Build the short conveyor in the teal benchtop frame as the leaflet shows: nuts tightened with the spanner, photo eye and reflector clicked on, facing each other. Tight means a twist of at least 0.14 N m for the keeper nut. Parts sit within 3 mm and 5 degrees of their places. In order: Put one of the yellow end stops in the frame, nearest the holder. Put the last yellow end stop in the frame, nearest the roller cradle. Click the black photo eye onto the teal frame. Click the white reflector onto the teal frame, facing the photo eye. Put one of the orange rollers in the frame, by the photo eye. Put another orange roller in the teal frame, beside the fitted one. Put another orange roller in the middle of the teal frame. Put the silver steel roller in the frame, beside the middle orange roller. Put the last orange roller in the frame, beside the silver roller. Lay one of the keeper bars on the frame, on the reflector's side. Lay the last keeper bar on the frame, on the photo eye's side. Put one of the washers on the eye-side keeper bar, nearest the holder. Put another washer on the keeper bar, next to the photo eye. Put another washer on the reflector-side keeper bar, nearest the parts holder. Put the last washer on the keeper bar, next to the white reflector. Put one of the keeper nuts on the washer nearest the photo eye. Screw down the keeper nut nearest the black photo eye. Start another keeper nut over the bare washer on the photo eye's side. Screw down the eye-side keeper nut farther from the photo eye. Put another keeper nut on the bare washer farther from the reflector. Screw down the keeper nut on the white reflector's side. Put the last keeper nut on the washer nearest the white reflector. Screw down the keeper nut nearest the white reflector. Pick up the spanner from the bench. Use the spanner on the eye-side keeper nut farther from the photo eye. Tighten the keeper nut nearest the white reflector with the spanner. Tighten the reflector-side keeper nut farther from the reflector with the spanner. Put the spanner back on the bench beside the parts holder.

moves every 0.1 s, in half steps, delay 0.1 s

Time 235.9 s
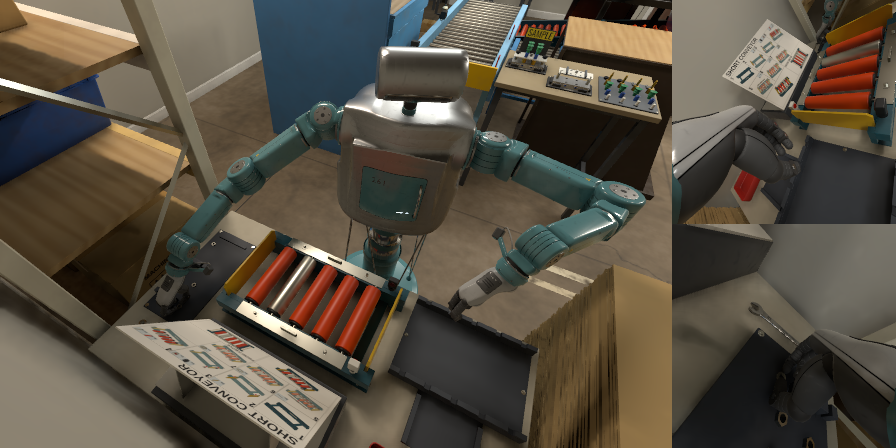C550 R378737365497600500444498417003t518533606i518559607m506544569e431669442 L575674335499600500589501545020t515471625i521436625m504436625e660633379

R501500502
R501494502
R500488500
R500478500
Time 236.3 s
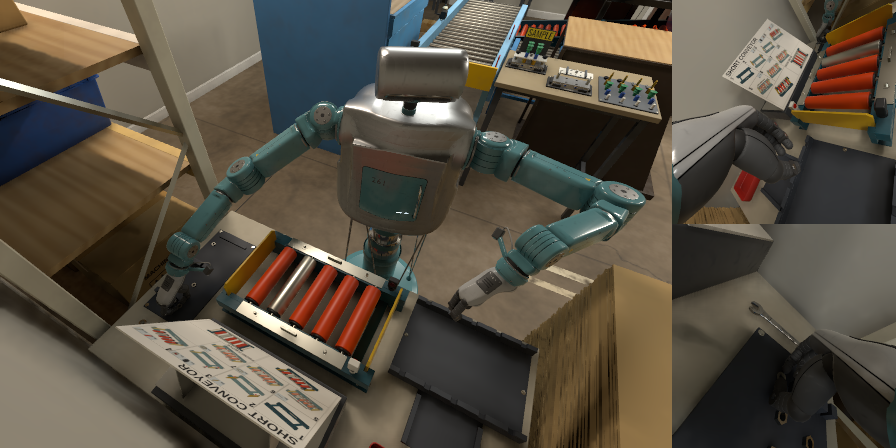C550 R378737366497600501444499417003t518533606i518559607m506544569e430668443 L575674335499600500589501545020t515471625i521436625m504436625e660633379

R500468500
R507454497
R525442490500498500500
R546432484
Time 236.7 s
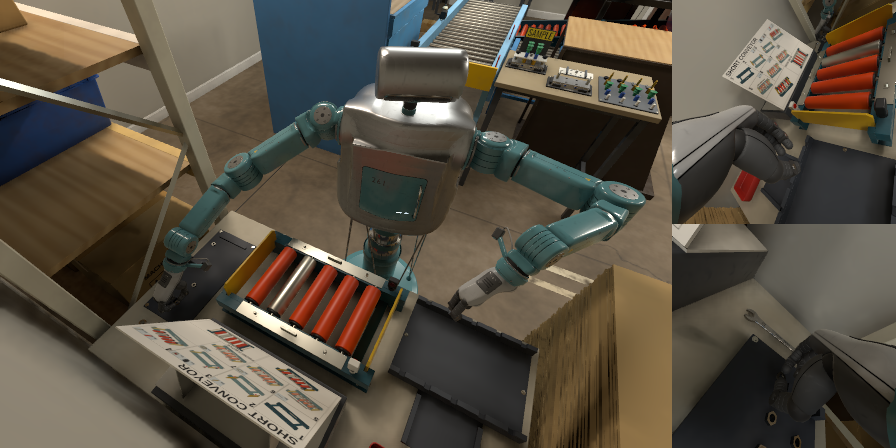C550 R378730365497600501444499417003t518533606i518559607m506544569e428666446 L575674335499600500589501545020t515471625i521436625m504436625e660633379

R566426477500498500500
R577424471499498498500e487474513
R580424472499496498500
R580424472
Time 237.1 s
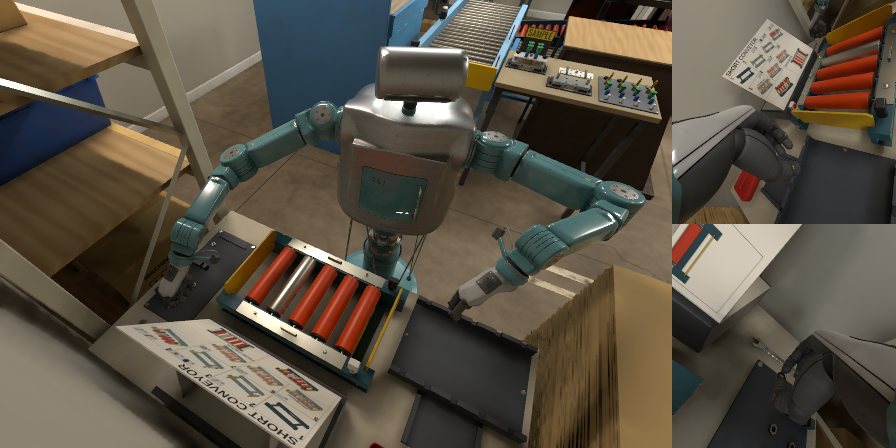C550 R391715361496600500445498417003t518533606i518559607m506544569e424662451 L575674335499600500589501545020t515471625i521436625m504436625e660633379

R580424472502498499500
R583430469502498499500
R592442467500496497500
R598462465
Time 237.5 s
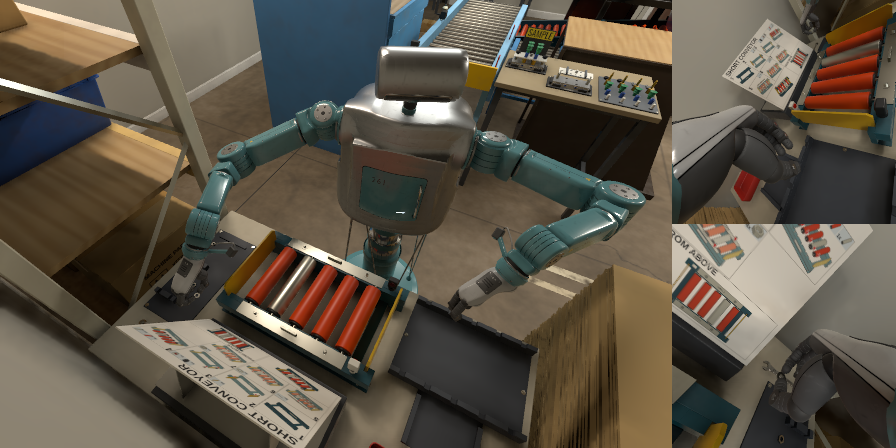C550 R408700354496600500446498416003t518533606i518559607m506544569e424658448 L575674335499600500589501545020t515471625i521436625m504436625e660633379

R604484463
R605504461500496500500e525510449
R605516461
R604522463
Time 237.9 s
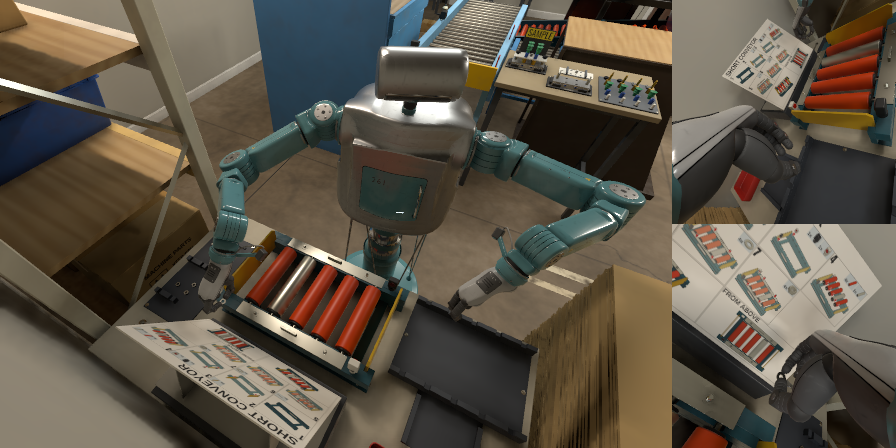C550 R429695347497600500448498414003t518533606i518559607m506544569e428659439 L575674335499600500589501545020t515471625i521436625m504436625e660633379

R606526463502498499500
R606526463502496499500
R605526461
R604526463499498498500e555514448
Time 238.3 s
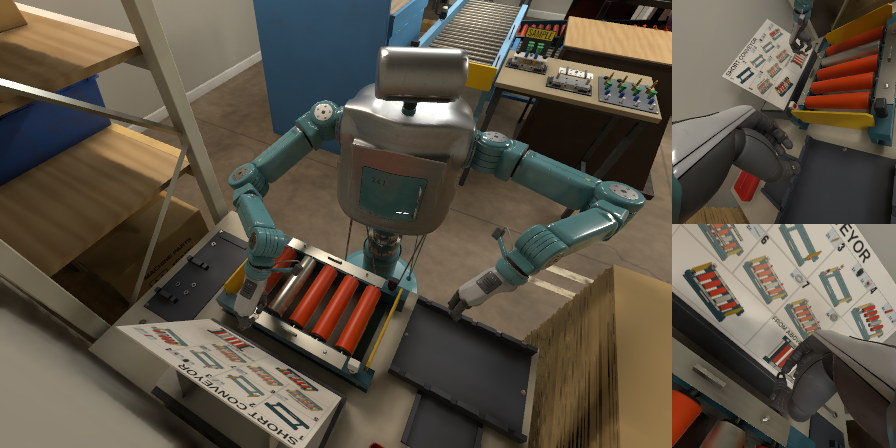C550 R452700339498600500450499413003t518533606i518559607m506544569e437664427 L575674335499600500589501545020t515471625i521436625m504436625e660633379

R605526464497496500500e558510448
R605526464
R604526463500498500500
R598524465500498500500
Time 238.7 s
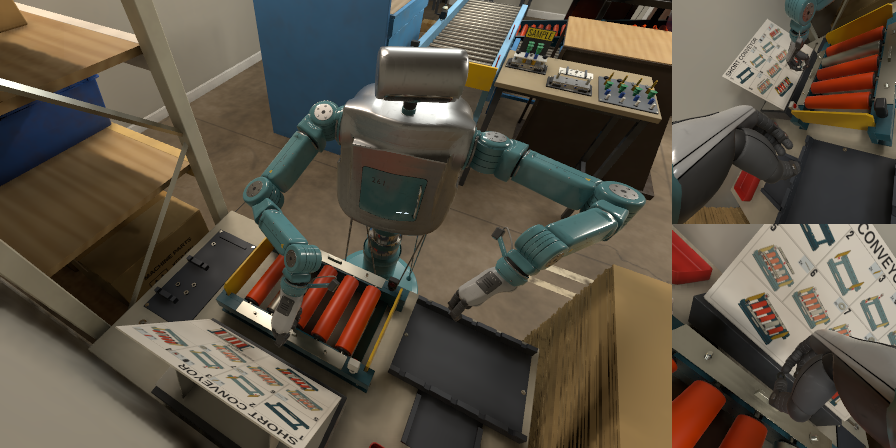C550 R474706331498600500452499412003t518533606i518559607m506544569e450667416 L575674335499600500589501545020t515471625i521436625m504436625e660633379

R586522469
R562526478499498498500
R534530488499498498500
R512526496
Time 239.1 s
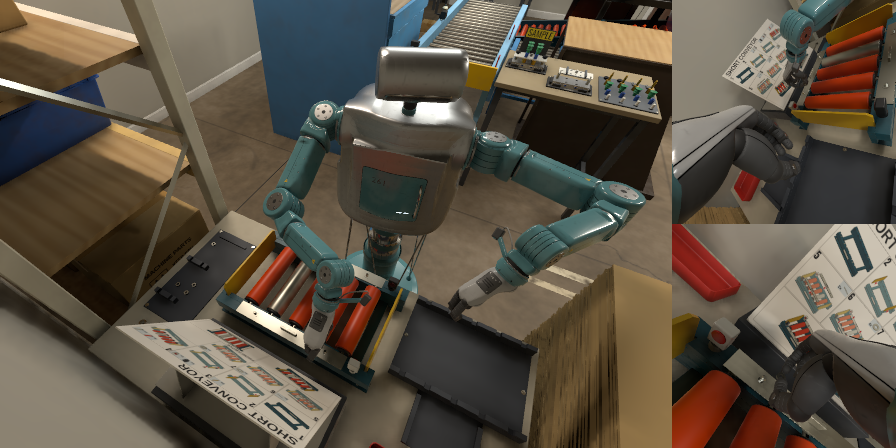C550 R492711324498600500453499412003t518533606i518559607m506544569e465669408 L575674335499600500589501545020t515471625i521436625m504436625e660633379

hold
hold
hold
hold
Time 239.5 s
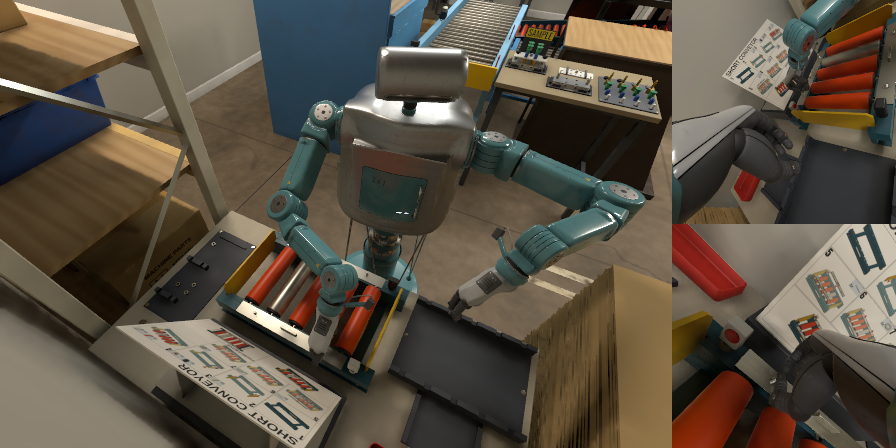C550 R493714324498600499453499412003t518533606i518559607m506544569e466670408 L575674335499600500589501545020t515471625i521436625m504436625e660633379

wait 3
R500504500
R500508500
R503512500501500502500
R503512500
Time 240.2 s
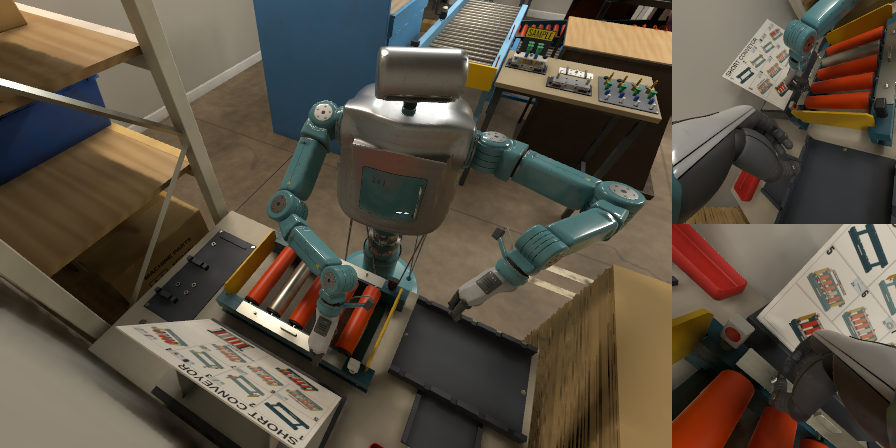C550 R493715324498600499453499412003t518533606i518559607m506544569e466670408 L575674335499600500589501545020t515471625i521436625m504436625e660633379

R502512499
R500512500
R500512500
R500510500t500501500i501497499
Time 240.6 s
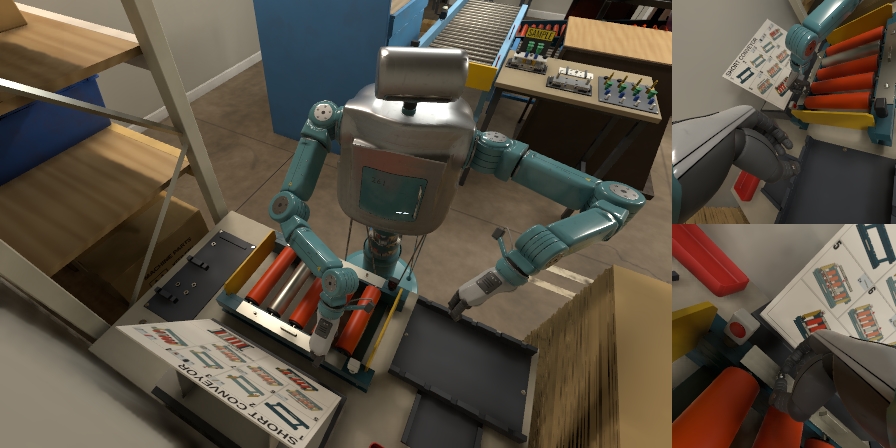C550 R493718324498600500453499412003t518533606i518559607m506544569e467671408 L575674335499600500589501545020t515471625i521436625m504436625e660633379

R500506500
hold
R500502500
hold
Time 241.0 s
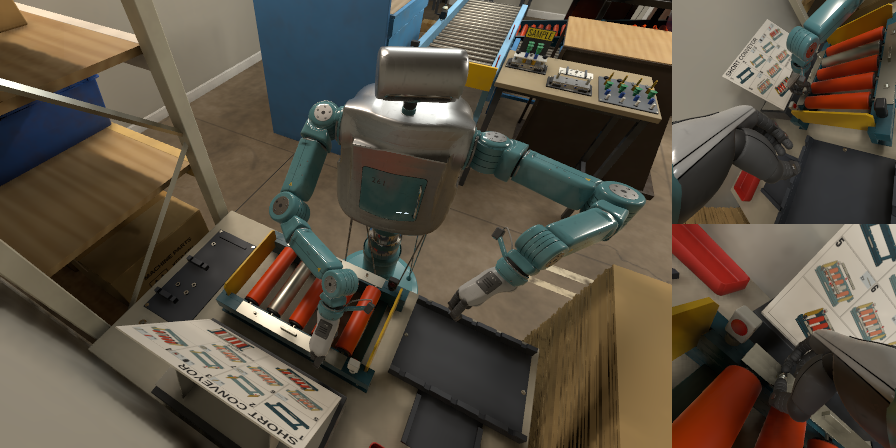C550 R493719324498600500453499412003t518533606i519558608m506544569e468672409 L575674335499600500589501545020t515471625i521436625m504436625e660633379

Ri500498499
R500500500t500501500i500499500
Rt500499500i500501500
Rt500498500
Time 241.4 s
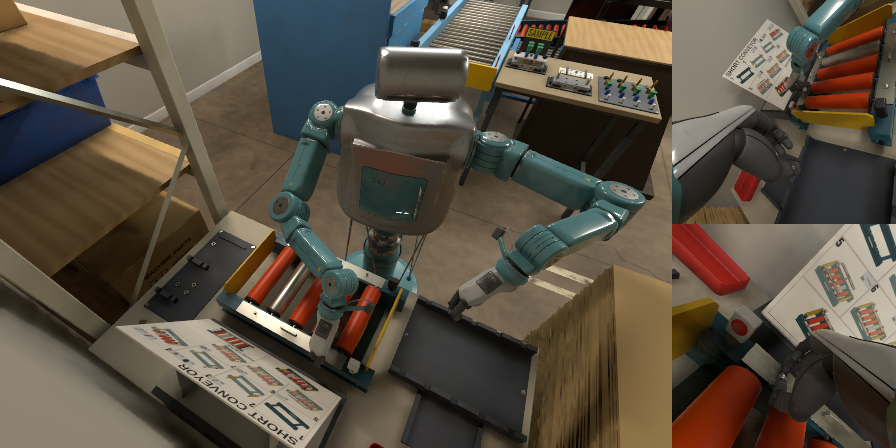C550 R493719324498600500453499412003t518533607i519558608m506544569e468672409 L575674335499600500589501545020t515471625i521436625m504436625e660633379

Rt500497501i500503500
Rt500497500i500503500
Rt500495501i500505500
Rt500495501
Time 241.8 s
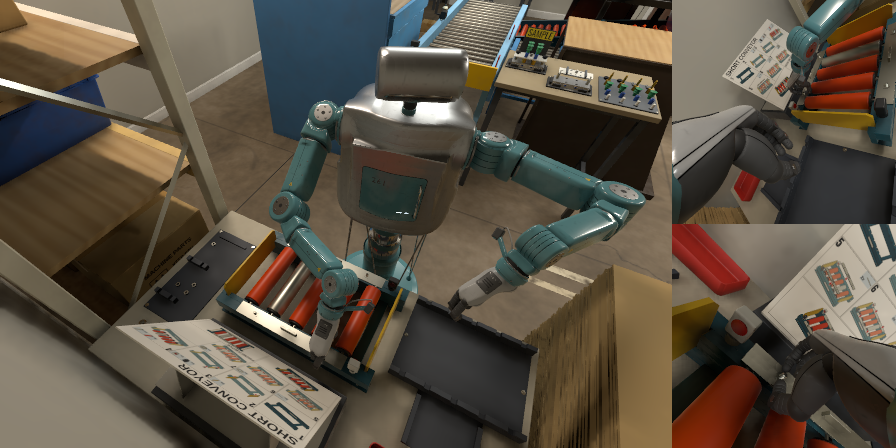C550 R493719324498600500453499412008t518530606i519561608m506544569e467672408 L575674335499600500589501545020t515471625i521436625m504436625e660633379

Rt500496500
hold
hold
R498474501t499500500e491484495
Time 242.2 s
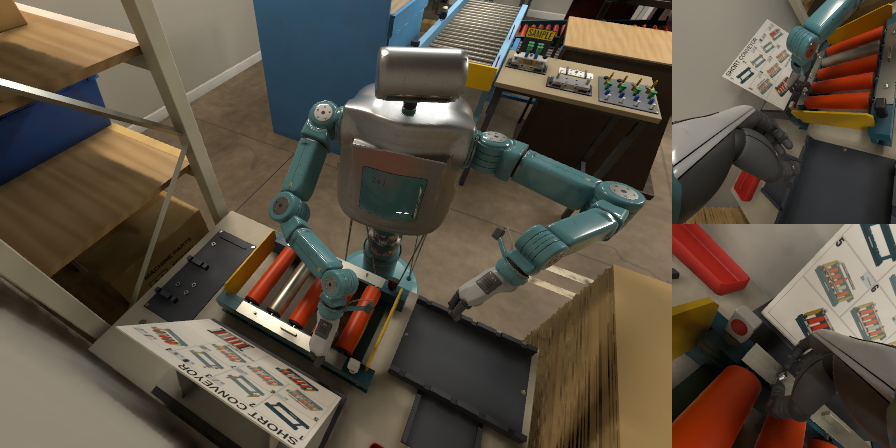C550 R493719324498600500453499412013t518526607i519564608m506544569e467672408 L575674335499600500589501545020t515471625i521436625m504436625e660633379

R489450506500504500500i499502500m500500501
R457450520500514500500t500501500m500500503
R424470536500524500500t500501500m500499504
R406482543500530500500m500499504
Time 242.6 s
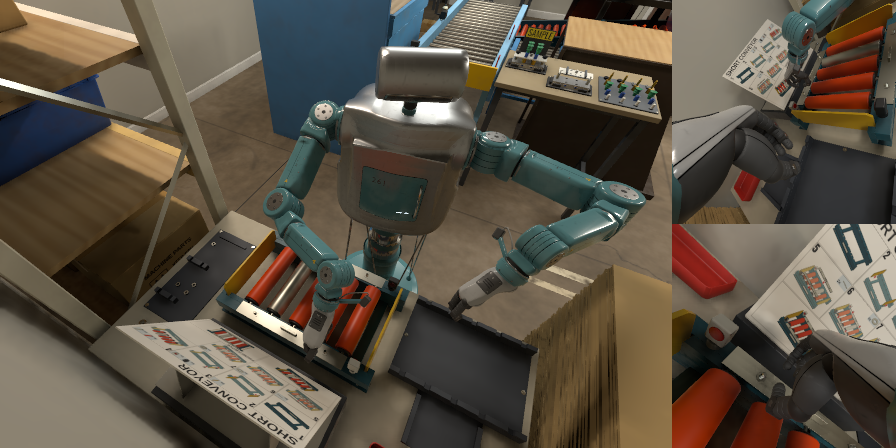C550 R488711327498600500447499415014t517526607i518566608m506544570e463669409 L575674335499600500589501545020t515471625i521436625m504436625e660633379

R401488544500532500500m500500503
R403490545502534499500e445496537
R403490545500534500500e448492537
R403490545500532500500
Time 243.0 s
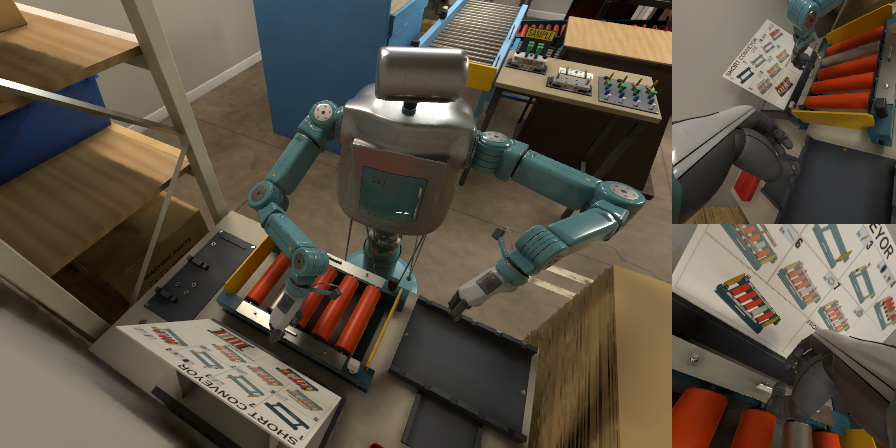C550 R467708336498600500429499430013t517527607i518566608m506544574e451669417 L575674335499600500589501545020t515471625i521436625m504436625e660633379

R403490545500532500500
R403490545502532499500
R403490545500532500500
R401490546501532502500
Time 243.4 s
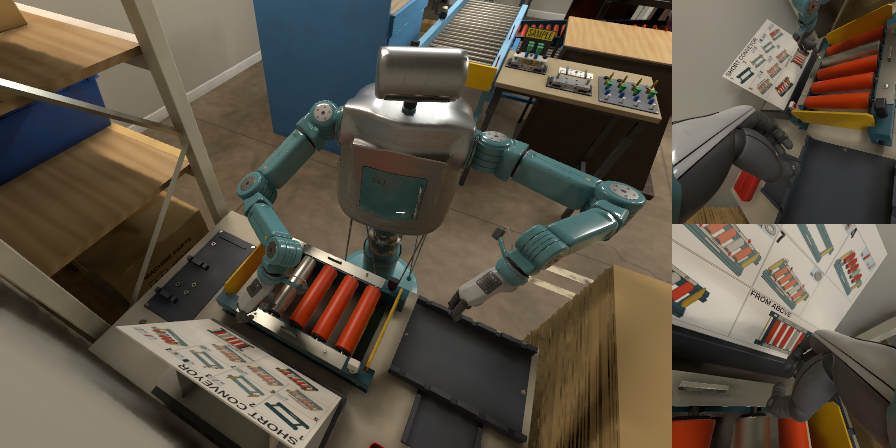C550 R446705346499600500414499448013t517527607i518566608m506544574e442669425 L575674335499600500589501545020t515471625i521436625m504436625e660633379

R404490547501532502500e465486536
R403490545500532500500e466482535
R403490545500532500500e471484534
R403492545500532500500e474486531
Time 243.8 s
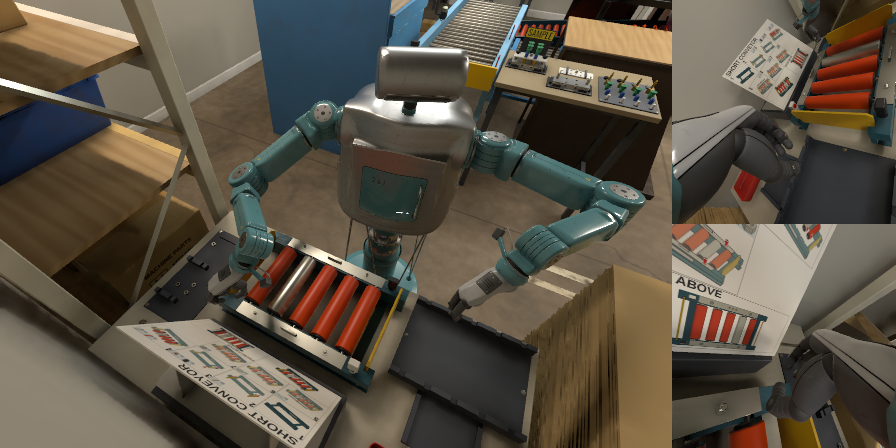C550 R426703356499600500405499470013t517527607i518566608m506544574e434666433 L575674335499600500589501545020t515471625i521436625m504436625e660633379

R406496545500532500500
R407512544500532500500
R410534542500532500500
R418554538500532503500
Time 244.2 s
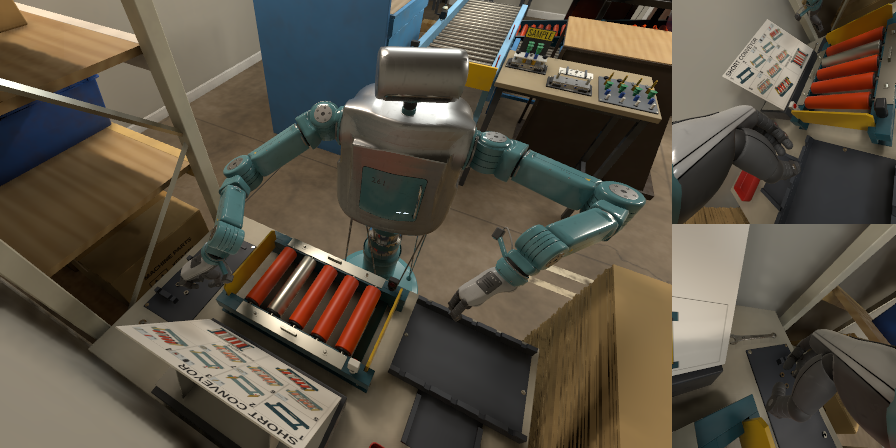C550 R406705365499600500400499493013t517527607i518566608m506544574e430664440 L575674335499600500589501545020t515471625i521436625m504436625e660633379

R425566535500532503500
R430572534498532501500
R433572531498532501500
R440566528498528501500
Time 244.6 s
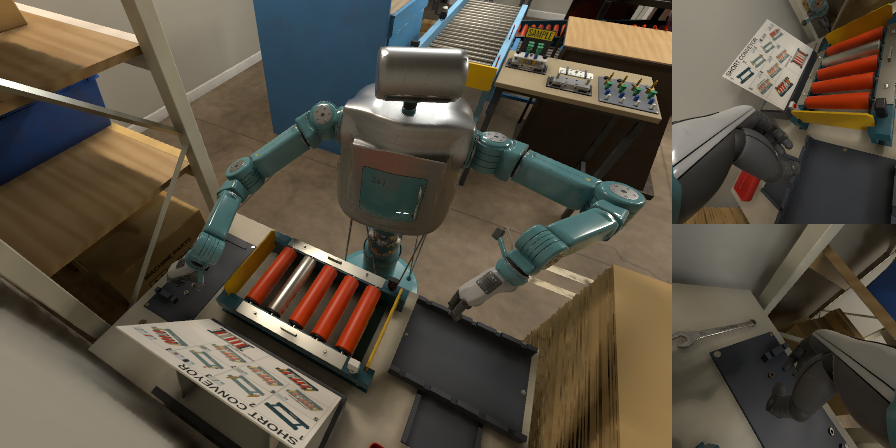C550 R390718373499600500401499517013t517527607i518566608m506544574e430667441 L575674335499600500589501545020t515471625i521436625m504436625e660633379

R451556522500522500500
R470544514500514500500
R487534506500506503500
R496520501
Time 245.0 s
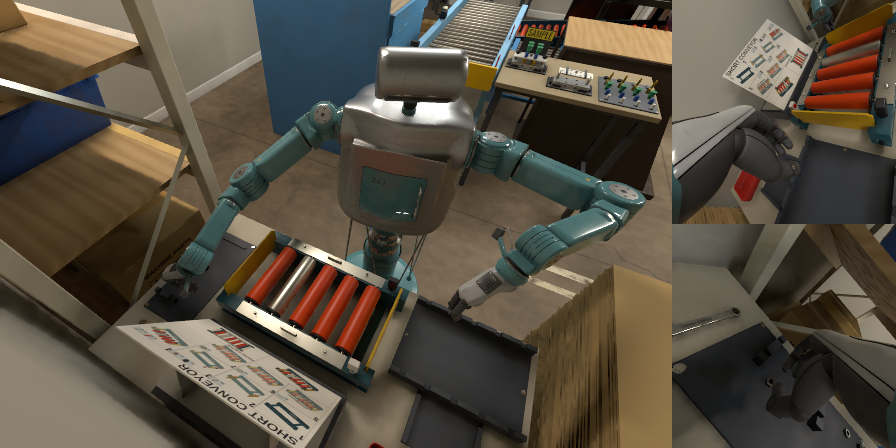C550 R381729377500600500405499531013t517527607i518566608m506544574e434669436 L575674335499600500589501545020t515471625i521436625m504436625e660633379

hold
R500500500500500500500
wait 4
R500512500500498500500
R500524500500496500500
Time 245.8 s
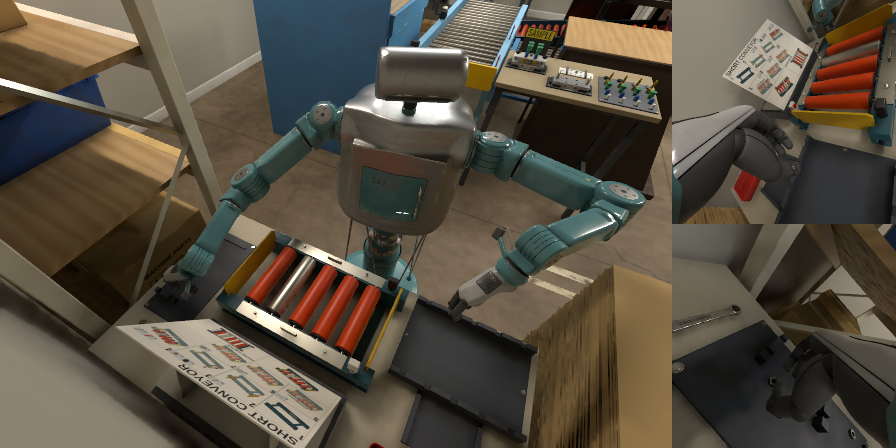C550 R381731377499600500405499531013t517527607i518566608m506544574e435670436 L575674335499600500589501545020t515471625i521436625m504436625e660633379

R500528500
R500522500
R500516500
R500512500
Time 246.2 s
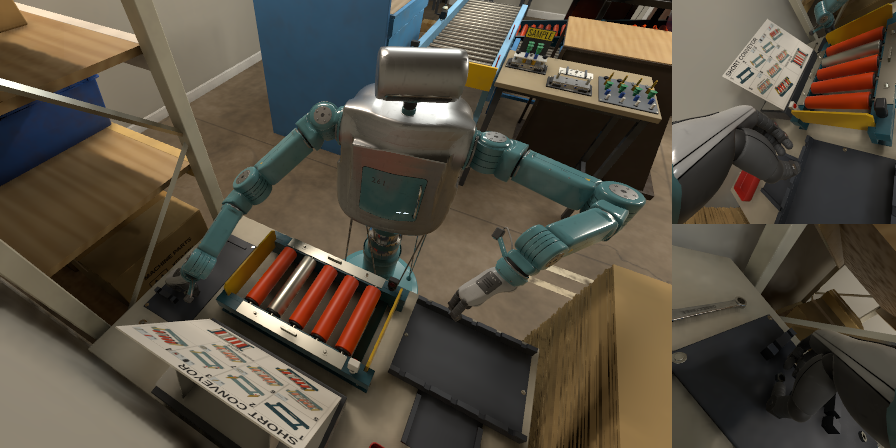C550 R381737377499600500404499529013t517527607i518566608m506544574e436671435 L575674335499600500589501545020t515471625i521436625m504436625e660633379

R500508500
Ri499500500
hold
R500504500t501503500i500498500
Rt501505500i501496500
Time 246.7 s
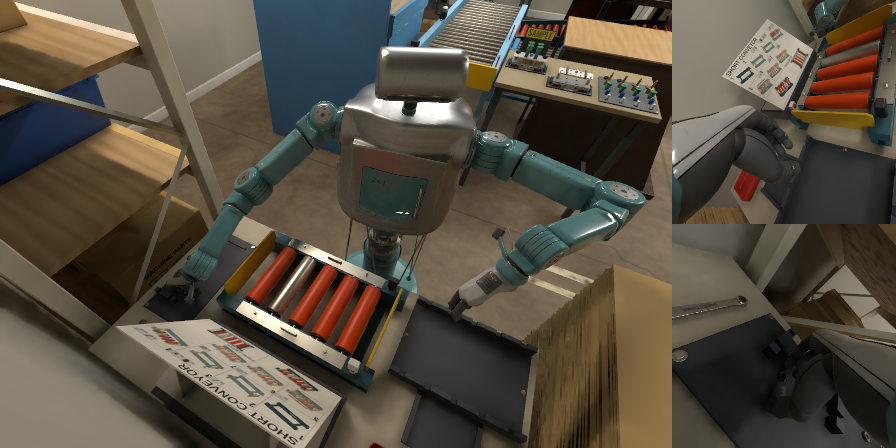C550 R381737377499600500404499529013t517527606i517566607m506544574e437672434 L575674335499600500589501545020t515471625i521436625m504436625e660633379

hold
Ri500496501
Ri500496501
Rt500501501i500496501
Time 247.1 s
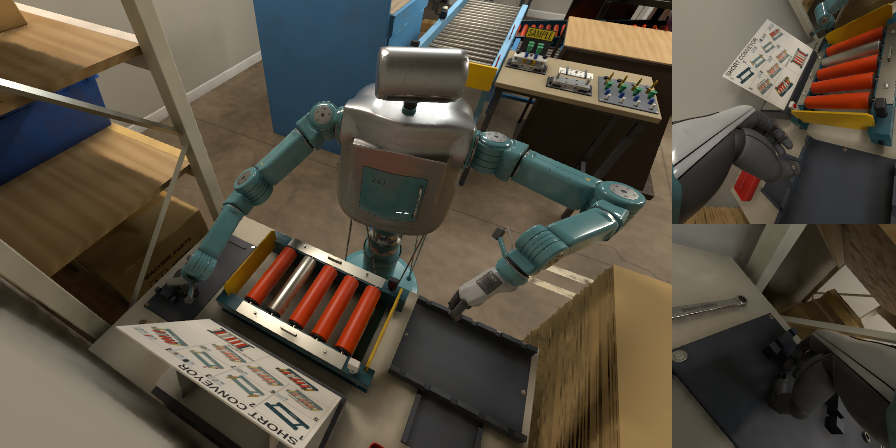C550 R380737377498600500404498529006t518532606i518562607m506544574e437672434 L575674335499600500589501545020t515471625i521436625m504436625e660633379

Rt500502500i500495500
Rt500503500i501495500
Rt500499500i500499500
Rt500501499i500499499m500500499
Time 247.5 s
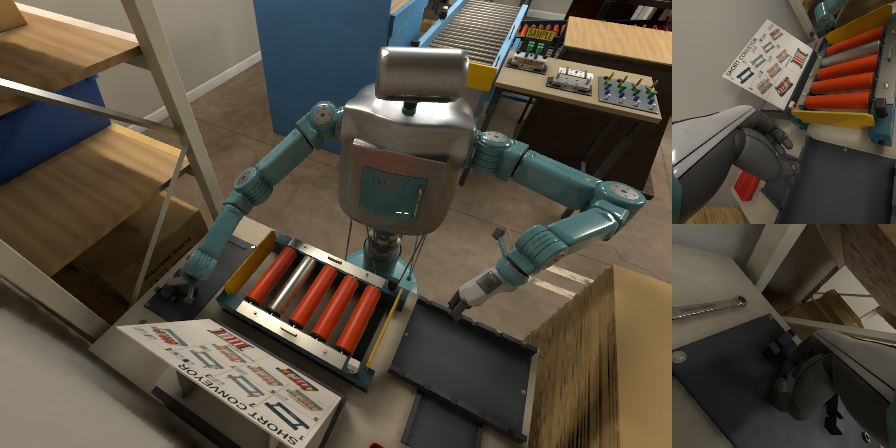C550 R380737377498600500404498529003t518533606i519558608m506544574e437672434 L575674335499600500589501545020t515471625i521436625m504436625e660633379

Rt500502498i500498498m500500497
hold
Rt500503499i500497499m500500497
Rm500500497
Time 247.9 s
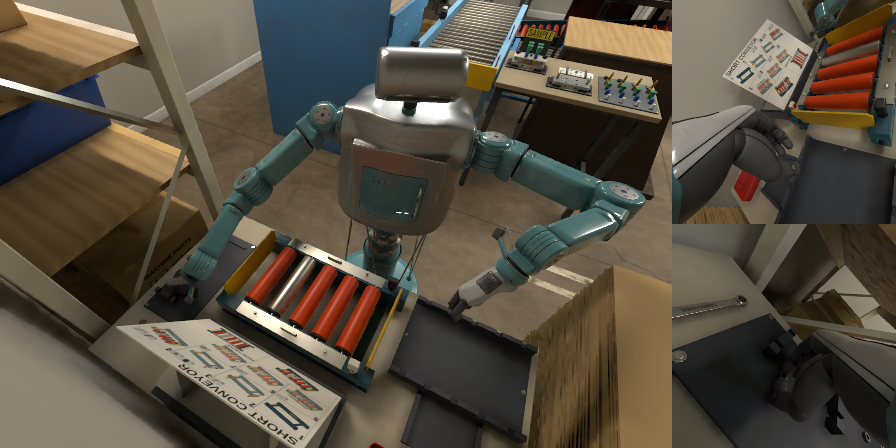C550 R380737377498600500404498529002t518534606i518558607m506544571e437672434 L575674335499600500589501545020t515471625i521436625m504436625e660633379

hold
Rm500500497
R502502499
R502498499m500500497
R502494499
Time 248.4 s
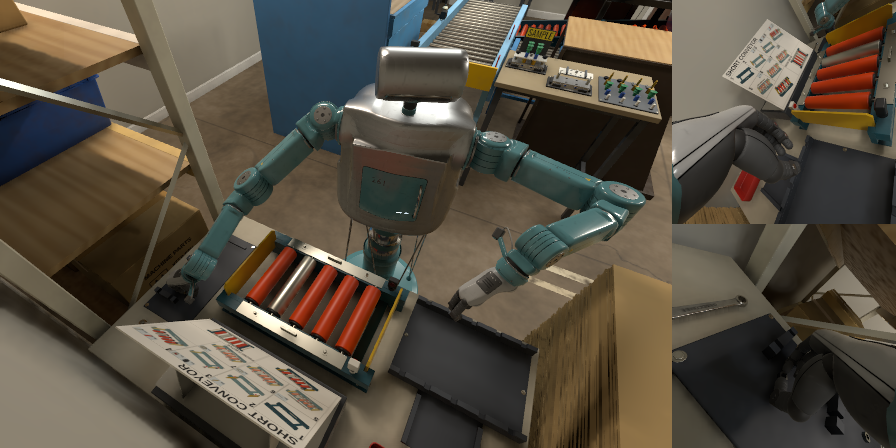C550 R380737377498600500404498529002t518534606i518558607m506544568e437672434 L575674335499600500589501545020t515471625i521436625m504436625e660633379

R500490500
R500478500t501503499i501496499m500501498
R501466502500498500500e481484515
R514454501500492500500
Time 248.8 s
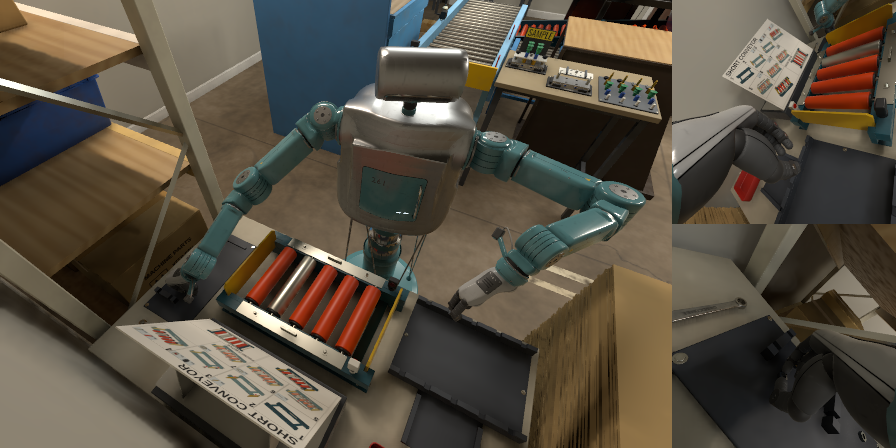C550 R381735377499600500404499529002t518534606i518558608m506544565e436671435 L575674335499600500589501545020t515471625i521436625m504436625e660633379

R530450502500482500500
R544452503499472498500
R554454503500464497500
R558454502502462499500
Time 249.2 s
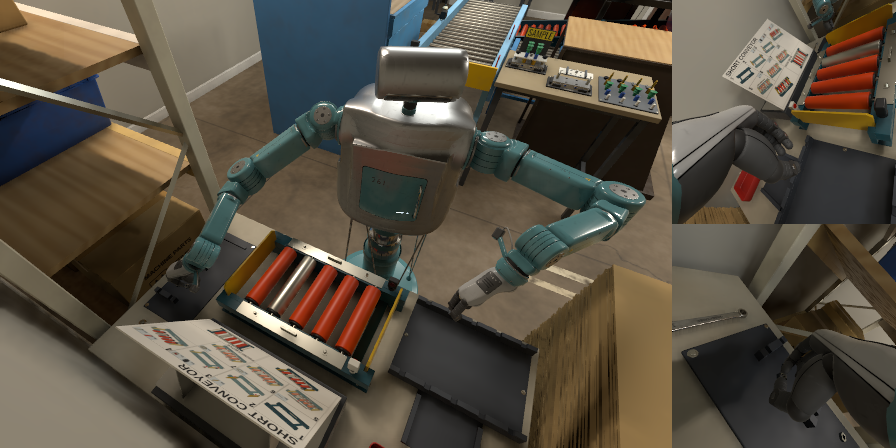C550 R386725377498600500402498517003t518534606i519558608m506545564e430669444 L575674335499600500589501545020t515471625i521436625m504436625e660633379

R561454502502460499500
R561456502502460499500
R561454502502460499500
R561454502500460497500
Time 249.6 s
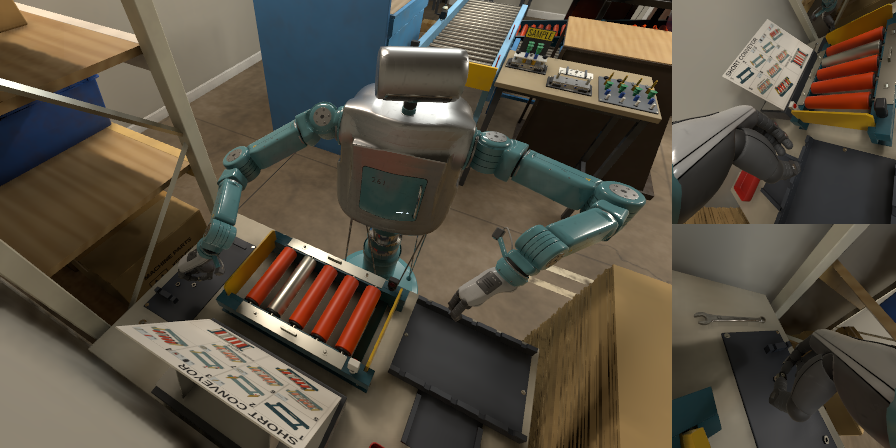C550 R399715378498600500401498489003t518534606i519558608m506545564e425666455 L575674335499600500589501545020t515471625i521436625m504436625e660633379

R558456502499462498500
R561458502500462500500
R565464501502460499500
R568474502502460499500e491480518
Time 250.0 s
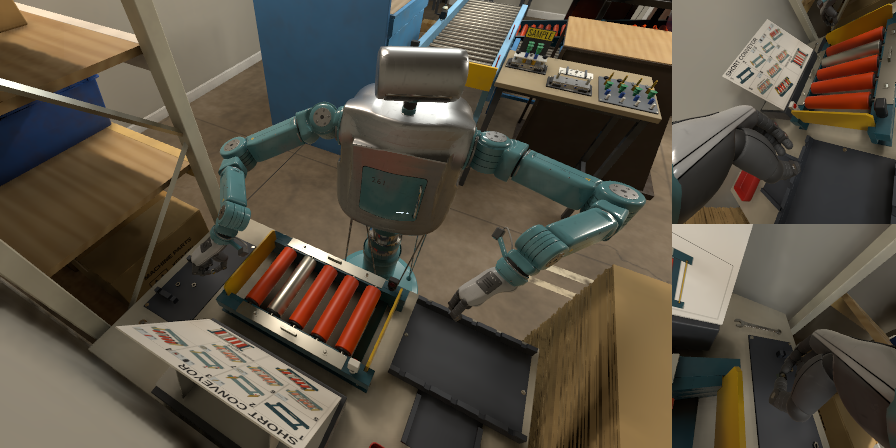C550 R411706378498600499408498461003t518534606i519558608m506545564e422662461 L575674335499600500589501545020t515471625i521436625m504436625e660633379

R571486502500460497500
R574496502499462498500
R577502502500462500500
R574504502500460500500
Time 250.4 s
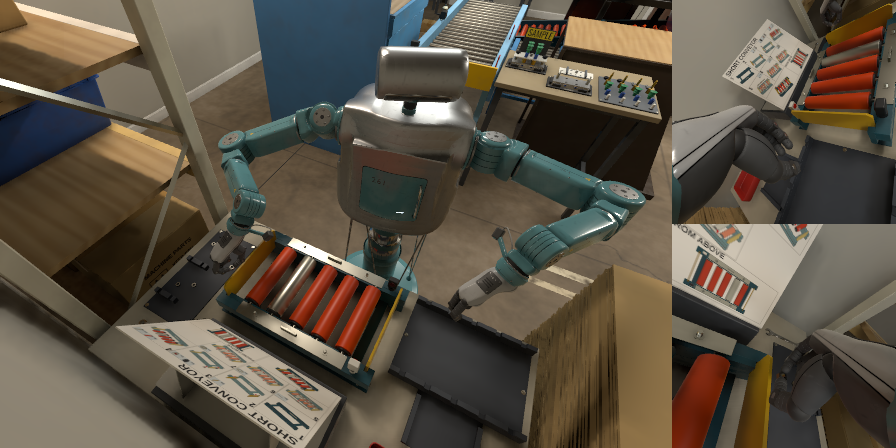C550 R427702379499600499423498437003t518534606i519558608m506545564e421659464 L575674335499600500589501545020t515471625i521436625m504436625e660633379

R574506502502460499500
R575506504502462499500
R577506502500462497500
R574506502499460498500
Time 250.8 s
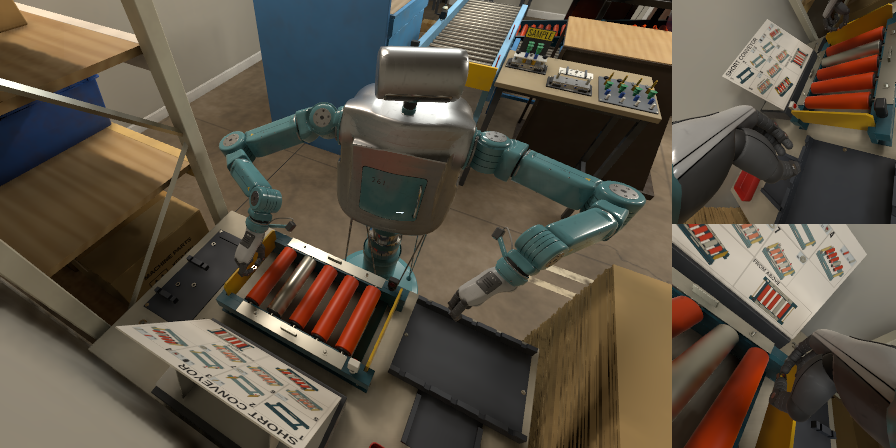C550 R443703379499600499444499417003t518534606i519558608m506545564e421660465 L575674335499600500589501545020t515471625i521436625m504436625e660633379

R574506502500460500500
R575506504500460500500
R577506502502462499500
R575508501502462499500e505512481
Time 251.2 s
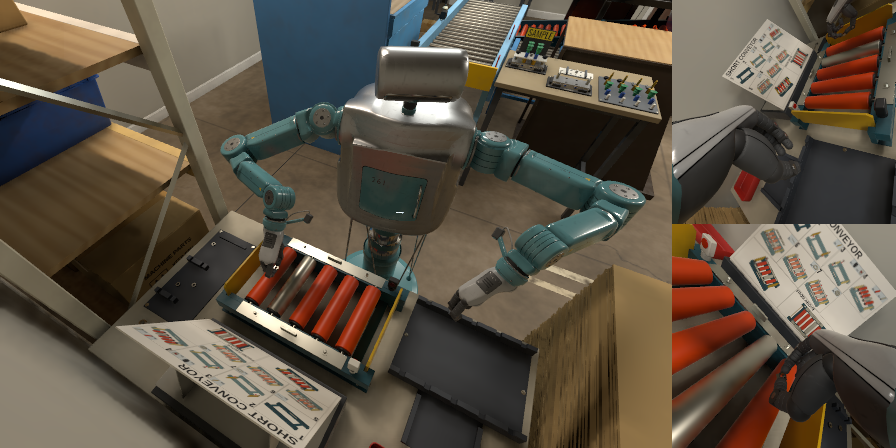C550 R458704380499600499470498405003t518534606i519558608m506545564e422663463 L575674335499600500589501545020t515471625i521436625m504436625e660633379

R574506502500460500500e507510477
R574504502499460498500e510512477
R575506504499462498500e513516474
R575506504500462500500
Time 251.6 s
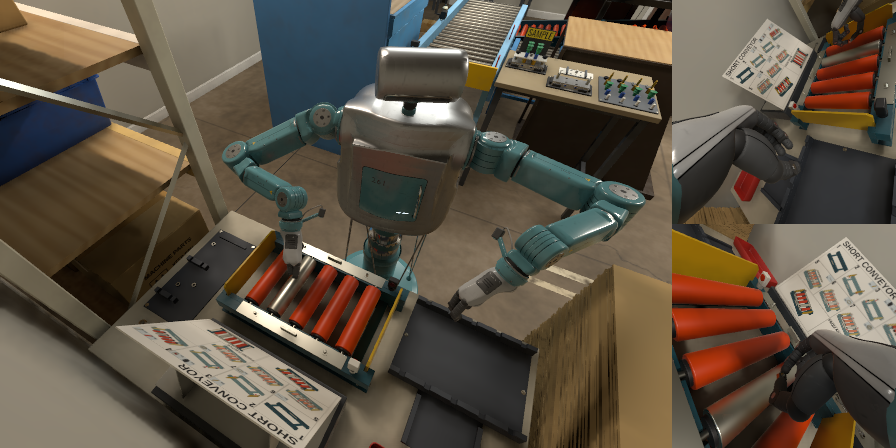C550 R474706380499600499498499400003t518534606i519558608m506545564e424666458 L575674335499600500589501545020t515471625i521436625m504436625e660633379

R574506502500460500500
R574506502502460499500
R574506502502462499500
R574504502500462500500
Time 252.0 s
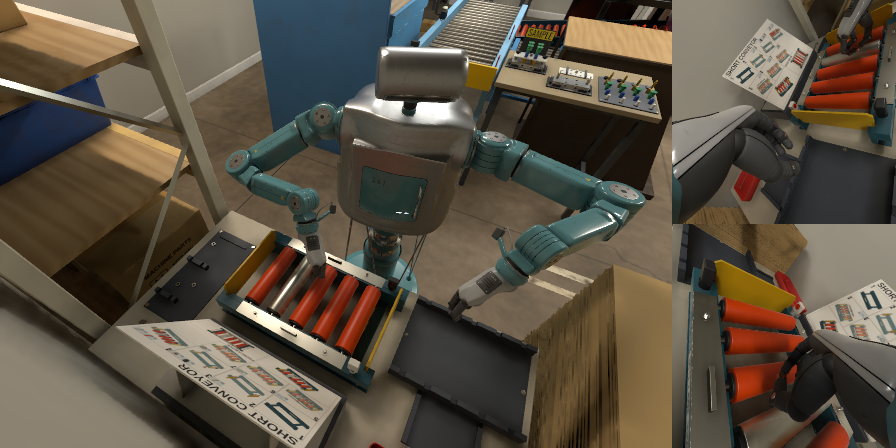C550 R490707381500600499527499404003t518534606i519558608m506545564e428669451 L575674335499600500589501545020t515471625i521436625m504436625e660633379

R575506504500462500500
R574506502500460500500
R575506501502460499500
R575504501499462498500
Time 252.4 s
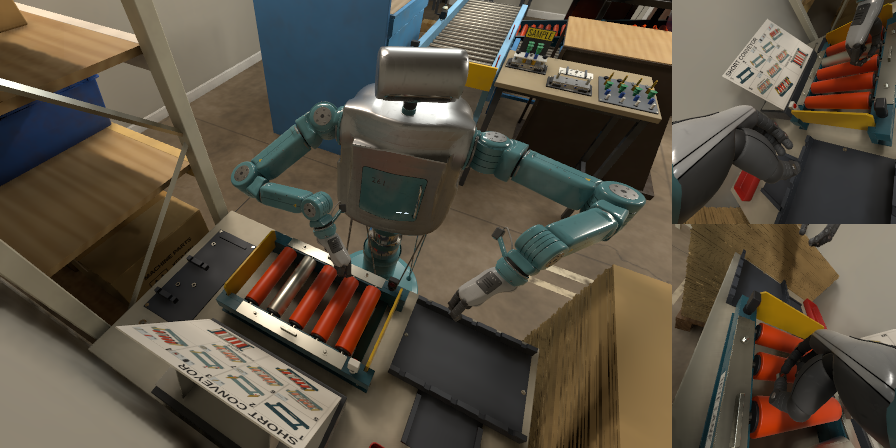C550 R506708381500600499553499415003t518534606i519558608m506545564e433673442 L575674335499600500589501545020t515471625i521436625m504436625e660633379

R574506502499462498500
R565510504500466500500
R552514501500472500500
R534522501502484499500
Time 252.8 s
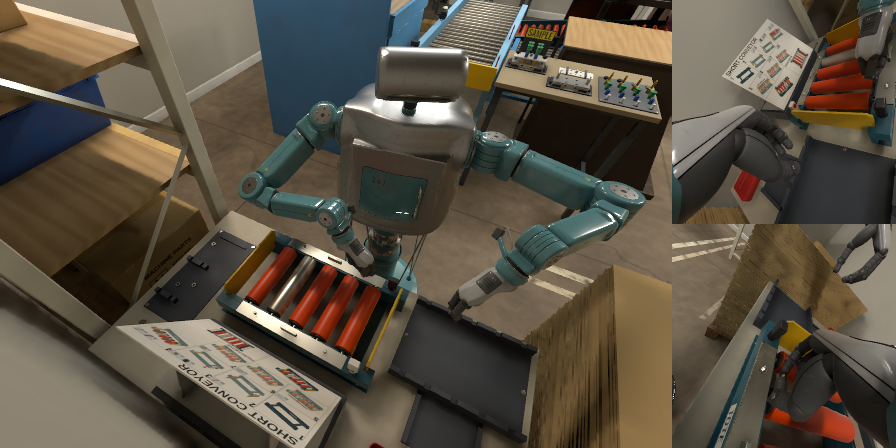C550 R521710382500600499574499433003t518534606i519558608m506545564e441676432 L575674335499600500589501545020t515471625i521436625m504436625e660633379

R517526502
R504520502
R500508500499500498500
hold
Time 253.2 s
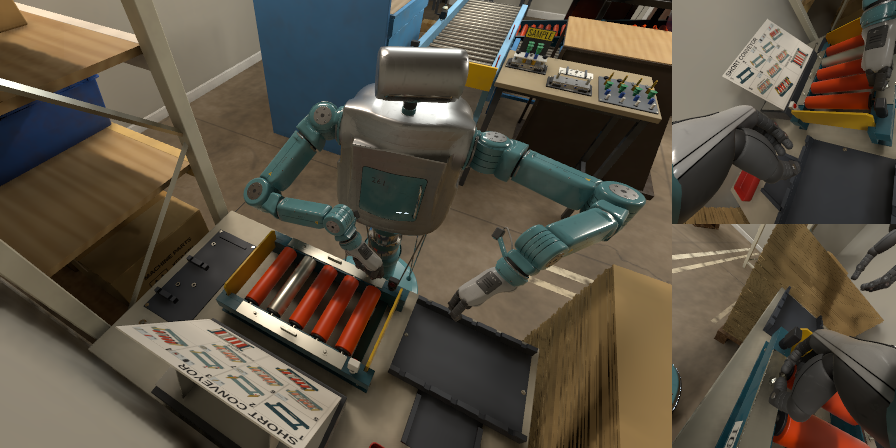C550 R526714382501600500579499438003t518534606i519558608m506545564e444678431 L575674335499600500589501545020t515471625i521436625m504436625e660633379

hold
hold
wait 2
R500506500
R499512498498500501500
